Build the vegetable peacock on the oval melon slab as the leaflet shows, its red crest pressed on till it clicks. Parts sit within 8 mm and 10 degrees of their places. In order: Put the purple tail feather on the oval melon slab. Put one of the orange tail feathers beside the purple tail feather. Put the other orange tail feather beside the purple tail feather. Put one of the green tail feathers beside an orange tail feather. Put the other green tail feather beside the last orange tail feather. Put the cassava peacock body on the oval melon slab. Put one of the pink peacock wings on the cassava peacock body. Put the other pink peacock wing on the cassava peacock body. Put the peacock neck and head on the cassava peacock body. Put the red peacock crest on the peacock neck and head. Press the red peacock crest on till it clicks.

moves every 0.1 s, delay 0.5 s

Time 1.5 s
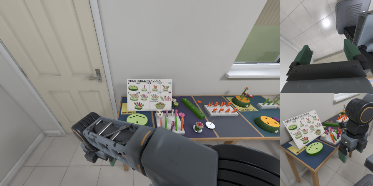C537 R460619304500600500595500469094e528544261 E518537

hold
B504500504
B513500516
B525501532
R500500501 B536502547
B546502558
R500500500 B553503565
B557504570
B558504572
B556504567
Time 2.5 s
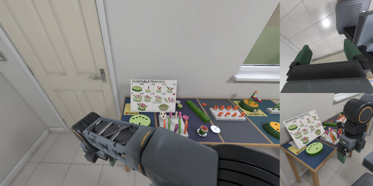C537 R460619304500600500595500469094e528544261 E518537

B552503561
B544502552
B533501540
B522501527
B510501512
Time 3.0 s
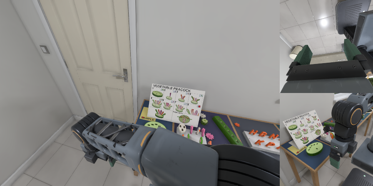C537 R460619303500600500595500469094e527544258 E518537

R500500500
hold
hold
hold
hold
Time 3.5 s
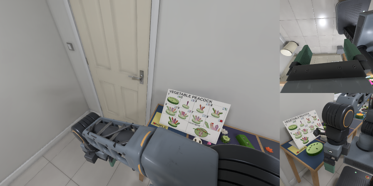C537 R460619303500600500595500469094e528543260 E518537

B500500500 E499500
E484506
E456515
E422527
E394537
E381542
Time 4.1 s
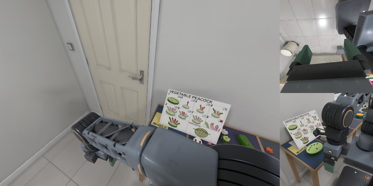C537 R460619304500600500595500469094e528544261 E518537

E385540
E408532
E443520
hold
hold
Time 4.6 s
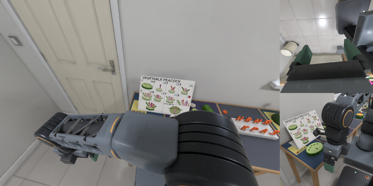C544 R439617288500600500600500502094e517542270 E499544

hold
hold
hold
hold
R506501506500500500460
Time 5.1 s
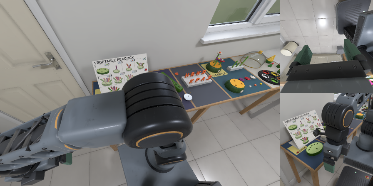C551 R423615264500600500592500539094e502540277 E477551

R514503514500500500460
R525505526499501500460
R534506535499501500460
R541507541499501499460
R544509544499501499460
R545509546499502499462
R544509545499502499500
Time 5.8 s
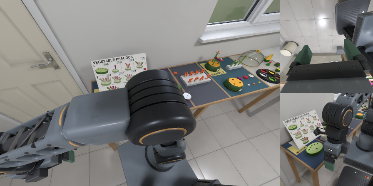C552 R425616266500600500592500540091e504539278 E476552

R545509546499502499500
R545509546499502499500
R545509546499502498500
R545509546498502498500
R545509546
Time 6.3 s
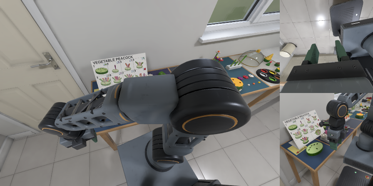C552 R446620288501600497593500538046e523536280 E476552

R545509546499501499500
R545509546499502498500
R545509546499502498500
R546509547499502498500
R545510546499502499500
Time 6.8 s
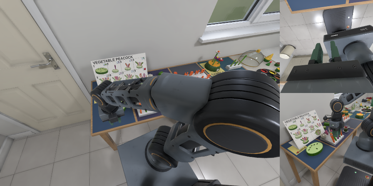C552 R470625312502600493594501534026e533537274 E476552

R545513546499502499500
R544516544499501498500
R538521536499501498500
R528525526
R516523514
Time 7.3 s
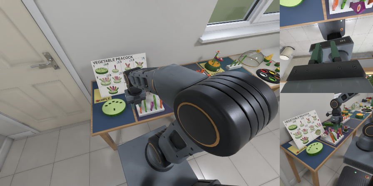C552 R494630336503599489595501531026e525537277 E476552

R506518504
R501511500
hold
hold
hold
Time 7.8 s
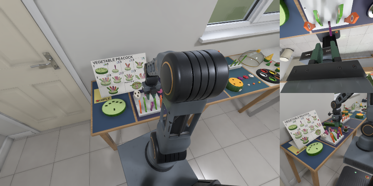C552 R514639355503599486596501529026e521538297 E476552

hold
hold
hold
R501506499
R502513498
R503520497499501500500
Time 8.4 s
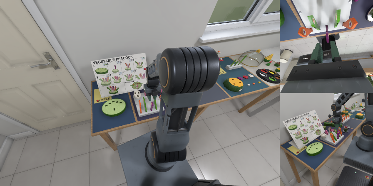C552 R516645357504599487596500529026e521539301 E476552

R504524495
R503524496
R502521497
R502517497500501500500
R501513498500501500482
R500507499
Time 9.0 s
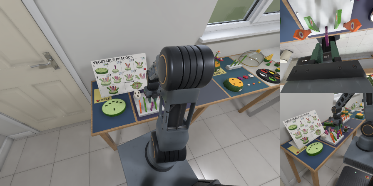C552 R517652356504599486596500528026e521540304 E476552

hold
hold
R500500500
hold
R500499500
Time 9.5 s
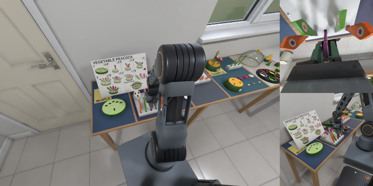C552 R518661355504599486596500527026e521543312 E476552

R500492500
R500483500
R499473500500503500500
R497464501500508500500
R490454502500515500500
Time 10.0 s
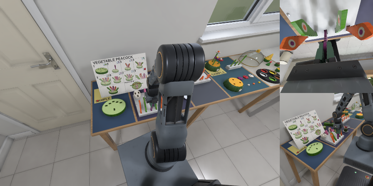C552 R518661354504599486596500527007e521543312 E476552

R481448504500521500500
R469452507500526500500
R460462509500528501500
R450474512499530501500
R444484513499530500500
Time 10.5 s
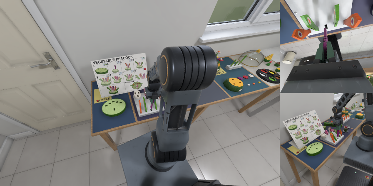C552 R517648355503599486598500519007e521540303 E476552

R440493514500528500500
R438499514500527501500
R437502515500527501500
R439505515500528501500
R441511514500529501500
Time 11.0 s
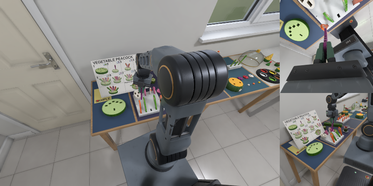C552 R497627360496599486595500469007e520538294 E476552

R444519513500530501500
R452531512500528500500
R461541510501525500500
R475545507501520501500
R488541503500514501500
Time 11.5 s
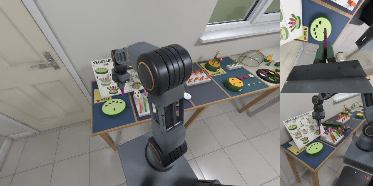C552 R465627367490599490568500426007e510541304 E476552

R496532501500507501500
R499522501
R500511500
hold
hold
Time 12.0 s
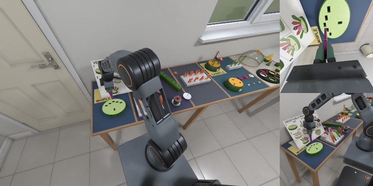C552 R445645372487599496529500404007e496550316 E476552

hold
hold
hold
hold
R500501501
R500503501
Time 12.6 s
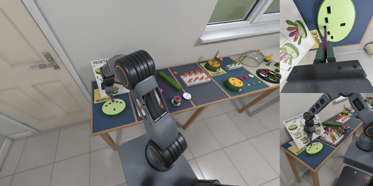C552 R444653372486599496526500403007e493554319 E476552

R500505501
R501506501
R501506501
R500506501
R500505500
R500505500
R500505500
R500506500
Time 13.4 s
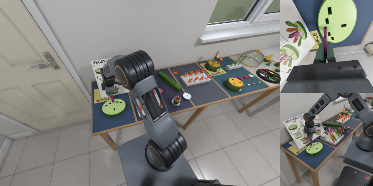C552 R444655372486599496526500403007e493555320 E476552

R500506500
R500506500
R500504500
R500502500
hold
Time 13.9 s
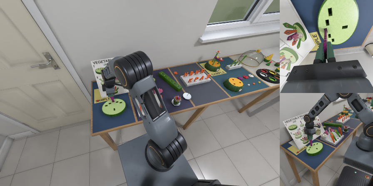C552 R444658373486599496526500403007e492556322 E476552

hold
R500500500500500500509
hold
hold
hold
hold
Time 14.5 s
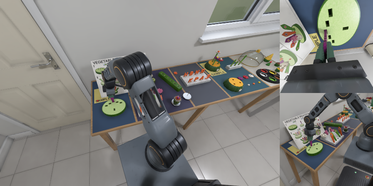C552 R444660373486599496526500403007e491557322 E476552

hold
R501496500
R501488500
R501480500500499500500
R502473500500496500500
R505467500500489501500
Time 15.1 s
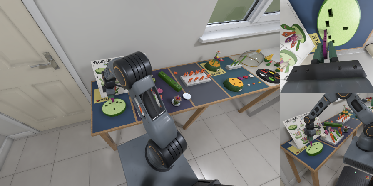C552 R444660373486599496526500403016e491557322 E476552

R512463498499480503500
R520467497498473503510
R528476496498470503500
R534486496497470503500
R539494495497470503500
